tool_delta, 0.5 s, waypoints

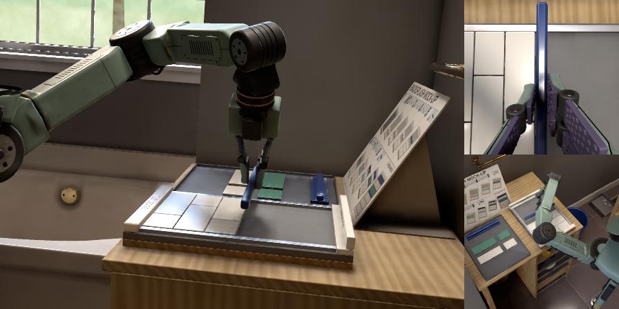R 53 250 1118, 5 92 38, 99 0 -12, 13. Base. Camera 360, 1 19 98, 100 -7 0

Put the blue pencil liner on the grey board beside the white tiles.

R491498503500499500494 B500500500
